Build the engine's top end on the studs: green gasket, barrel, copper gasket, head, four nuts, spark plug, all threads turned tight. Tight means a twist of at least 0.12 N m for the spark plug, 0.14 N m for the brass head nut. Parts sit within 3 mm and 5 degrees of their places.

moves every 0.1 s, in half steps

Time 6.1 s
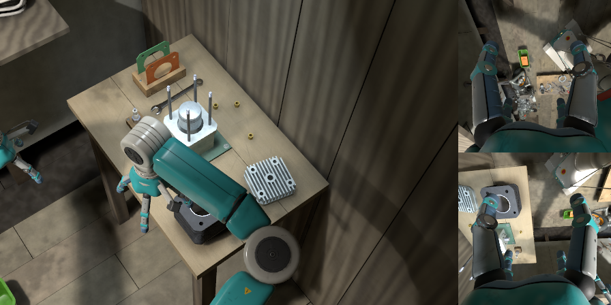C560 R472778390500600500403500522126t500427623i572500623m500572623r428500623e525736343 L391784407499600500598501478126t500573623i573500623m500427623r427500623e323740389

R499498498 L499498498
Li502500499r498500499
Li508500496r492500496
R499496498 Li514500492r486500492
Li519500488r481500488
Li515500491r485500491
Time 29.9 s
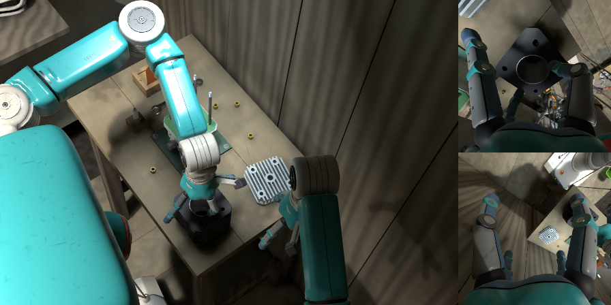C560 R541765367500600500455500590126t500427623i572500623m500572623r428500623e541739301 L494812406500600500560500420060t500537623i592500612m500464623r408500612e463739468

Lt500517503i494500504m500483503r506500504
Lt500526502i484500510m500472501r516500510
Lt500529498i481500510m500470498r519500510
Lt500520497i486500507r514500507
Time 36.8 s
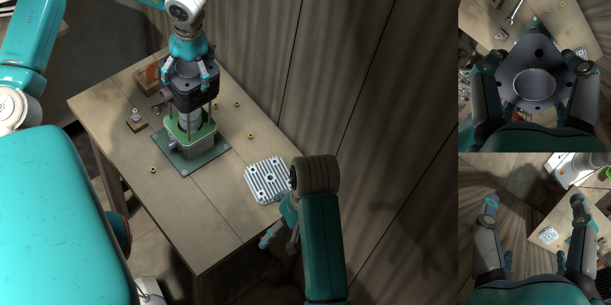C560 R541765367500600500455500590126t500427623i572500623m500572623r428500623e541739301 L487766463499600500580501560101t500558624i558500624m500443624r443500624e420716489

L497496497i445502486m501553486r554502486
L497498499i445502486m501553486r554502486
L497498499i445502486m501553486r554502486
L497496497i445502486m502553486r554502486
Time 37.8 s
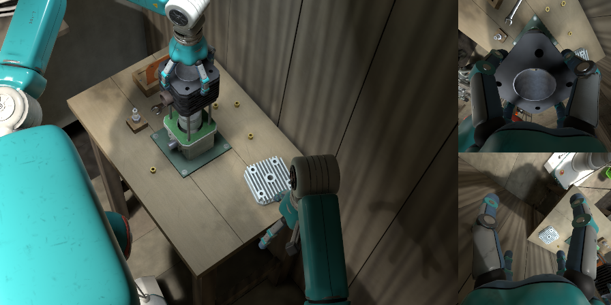C560 R541765367500600500455500590126t500427623i572500623m500572623r428500623e541739301 L487769463499600500580501559101t500558624i558500624m500443624r443500624e420717490

L497506499i445502486m502553486r554502486
L497524499i445502486m502553486r554502486
L497536499i445502486m502553486r554502486e502514506
L497540497500502500500i445502486m502553486r554502486e505510503
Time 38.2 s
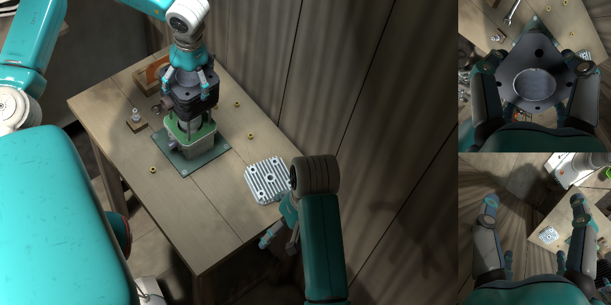C560 R541765367500600500455500590126t500427623i572500623m500572623r428500623e541739301 L487776463499600500580501560101t500558624i558500624m500443624r443500624e421720491

L497542497i445502486m502553486r554502486e504516505
L497544497500500500500i445502486m502553486r554502486e506518505
L497544499i445502486m502553486r554502486e508518504
L497542499i445502486m502553486r554502486e508518504
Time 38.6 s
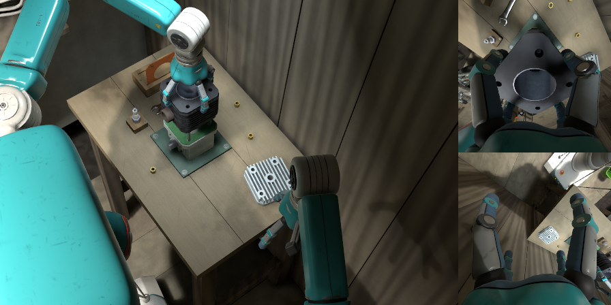C560 R541765367500600500455500590126t500427623i572500623m500572623r428500623e541739301 L487789463498600500581501559101t500558624i558500624m500443624r443500624e422724492

L497536497i445502486m502553486r554502486e508520504
L497528497i445502486m502553486r554502486e505514503
L497510497i445502486m502553486r554502486e503508501
L497494497i445502486m502553486r554502486e500500500
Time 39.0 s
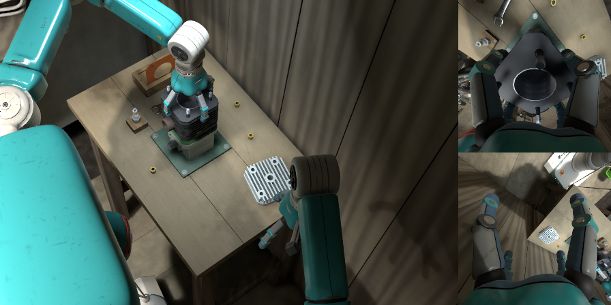C560 R541765367500600500455500590126t500427623i572500623m500572623r428500623e541739301 L487797463498600500581502559101t500558624i558500624m500443624r443500624e423728493

Li444502486m502553486r554502486e499494498
Li445502486m502553486r554502486
Li445502486m502553486r554502486
Li444502486m502553486r554502486
Li444502486m502553486r554502486
L497486499i444503486m502553486r554503486
Li444503486m502553486r554503486
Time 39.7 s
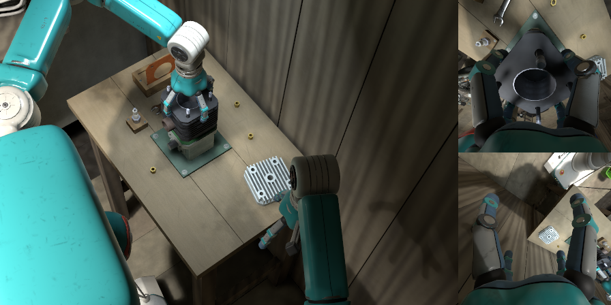C560 R541765367500600500455500590126t500427623i572500623m500572623r428500623e541739301 L487797463498600500581501559101t500558624i558500624m500443624r443500624e423727492

Li444503486m502553486r554503486
Li444503486m502553486r554503486
Li444503486m502553486r554503486
Li444503486m502553486r554503486
Li444503486m502553486r554503486
L496490499i444503486m502553486r554503486
L496492499i444503486m502553486r554503486
L496494499i444503486m502553486r554503486
L497494499i444503486m502553486r554503486
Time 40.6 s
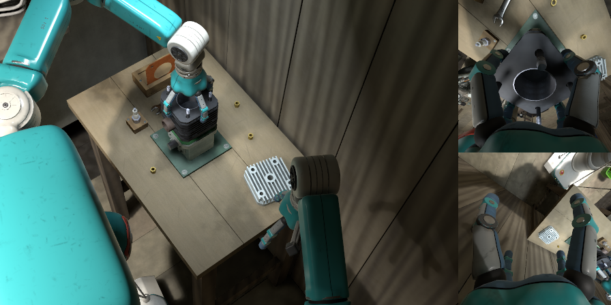C560 R541765367500600500455500590126t500427623i572500623m500572623r428500623e541739301 L486798463498600500581501559101t500558624i558500624m500444624r443500624e423727493

L497494499i445503486m502553486r554503486
L499492498i444503486m502553486r554503486
Li444503486m502553486r554503486
L499490496i444503485m502553486r554503486
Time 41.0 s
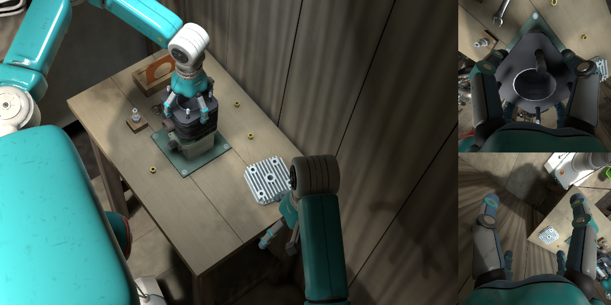C560 R541765367500600500455500590126t500427623i572500623m500572623r428500623e541739301 L487799463498600500581502559101t500558624i558500624m500443624r443500624e424728493

L499494496i444503485m502553486r554503486
L499496496i444503485m502553486r554503486
L497496499i444503485m502553486r554503486
L497494499i444503485m502553486r554503486
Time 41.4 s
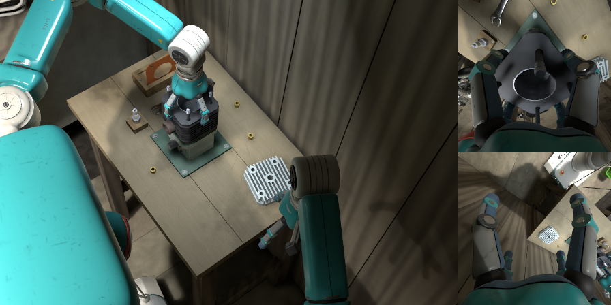C560 R541765367500600500455500590126t500427623i572500623m500572623r428500623e541739301 L487800463498600500581501559101t500558624i558500624m500443624r443500624e424729493

Li444503485m502553486r554503486
Li444503485m502553486r554503486
Li444503485m502553486r554503486
Li444503485m502553486r554503486
Li444503485m502553486r554503486
Li444503485m503553486r554503486
L497496497t500472498i452502491m502546492r546503492
Lt500478501i465503499m502540496r533503499
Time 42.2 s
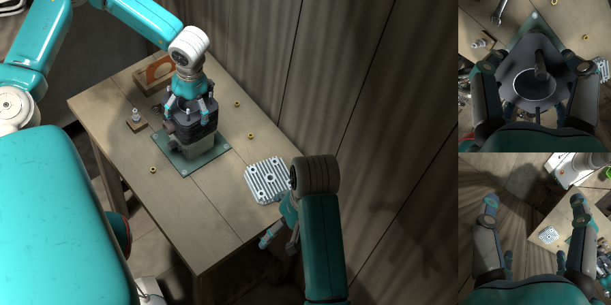C560 R541765367500600500455500590126t500427623i572500623m500572623r428500623e541739301 L487801463499600500581501559099t500557624i556500624m500445624r445500624e424729493

Lt500494503i497502503m501517503r502502503
Lt500507502i523501495m500490502r472501495
Lt500512500i536500486m500482499r459500485
Li533500485m500484497r467500487
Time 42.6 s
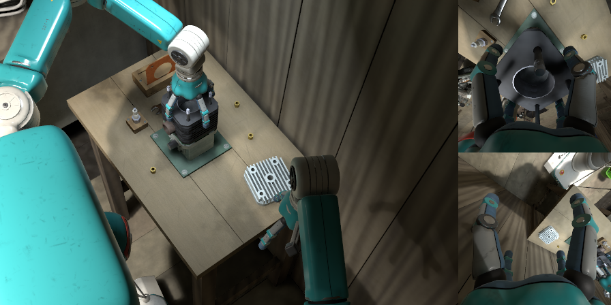C560 R541765367500600500455500590126t500427623i572500623m500572623r428500623e541739301 L487800463499600500581501559113t500566625i575500622m500439626r427500622e424729493

Lt500508498m500488497
Lt500505498i507500494r491500493
Li503500497r493500494
L498492501t500494500i504500497m500505500
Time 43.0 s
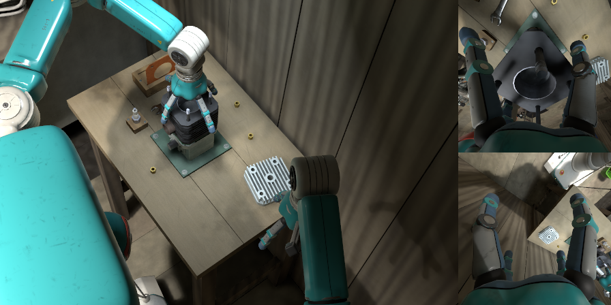C560 R541765367500600500455500590126t500427623i572500623m500572623r428500623e541739301 L487800463498600500581501559126t500573623i592500612m500427623r407500611e424729493

L498474501t500487500m500512500
L497452499
L499438498t500490499m500510499
L497432503500504500500t500493499m500510499
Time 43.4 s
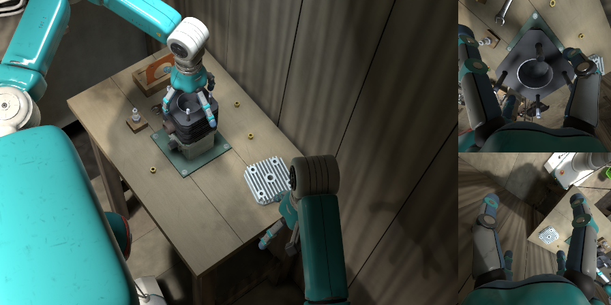C560 R541765367500600500455500590126t500427623i572500623m500572623r428500623e541739301 L487792463499600500581501559107t500560623i596500609m500440624r404500608e423726492

L492432513498510501500t500495500m500511500
L484438530499522503500t500495500m500512500e473478500
L475450558497542503500t500495500m500512500e461486504
L465464582495560504500t500493500m500512500e451500509
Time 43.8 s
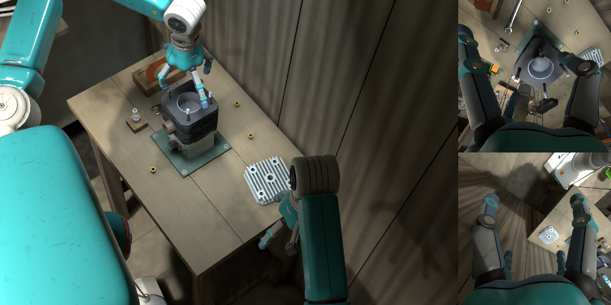C560 R541765367500600500455500590126t500427623i572500623m500572623r428500623e541739301 L484780470497600499590503544087t500553623i596500608m500453623r404500608e416721492

L460478597493570504500t500492500m500512500e449508510
L458494599492576502500t500492500m500512500
L459520595490582503500t500492500m500512500
L463546587490584501500t500491500m500512500
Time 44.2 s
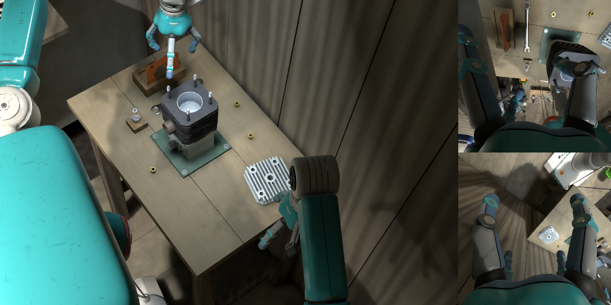C560 R541765367500600500455500590126t500427623i572500623m500572623r428500623e541739301 L475779491492600495599507490064t500544623i596500608m500466623r404500608e407725495

L469570575490580501500t500488500m500512500
L476582562490576501500t500488500m500513500
L478584555489572499500t500488500m500508500
L480578548489564497500t500488500m500506500
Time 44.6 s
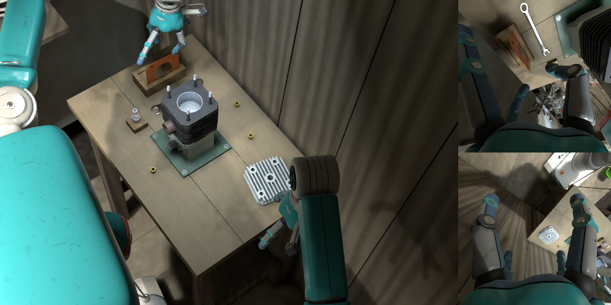C560 R541765367500600500455500590126t500427623i572500623m500572623r428500623e541739301 L469796505487599491578504437037t500530623i596500608m500479624r404500608e405732497

L482560537491548499500t500488500m500504500
L488536523496532499500t500498499m500505498
L495514510499516498500t500491495i497500502m500518491r501500501
Lt500496500i499500500m500501500r499500500
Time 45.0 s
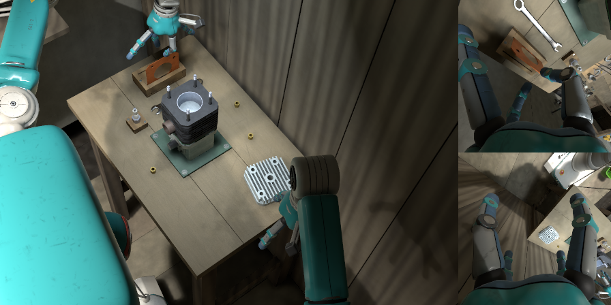C560 R541765367500600500455500590126t500427623i572500623m500572623r428500623e541739301 L467806511486598490559500419020t500520622i596500609m500487621r404500608e406737498

L497498499500500500500t500491497i498500501m500510495r501500501
Lt500486494i497500502m500516490r504500503
L499502498t500501502i502500499m500494503r500500501
L497514499t500505504e502498499
